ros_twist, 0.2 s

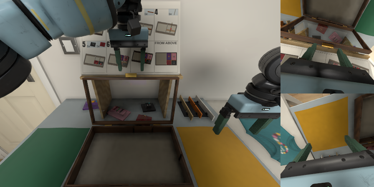R 452 -303 149, 1 1 -100, 0 100 1, 110. L 604 33 303, 13 0 -99, -1 100 0, 68. Base. Head 0 32. Camera 237 0 420, 85 0 -53, 0 -100 0

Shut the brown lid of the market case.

right_twist: {linear: {x: 0.000, y: 0.000, z: 0.000}, angular: {x: 0.00, y: 0.00, z: 0.00}}
right_gripper: {position: 0.110}
left_twist: {linear: {x: 0.000, y: 0.000, z: -0.039}, angular: {x: 0.00, y: 0.00, z: 0.00}}
left_gripper: {position: 0.068}
cmd_vel: {linear: {x: 0.000, y: 0.000}, angular: {z: 0.00}}
head: {pan: 0.00, tilt: 0.00}
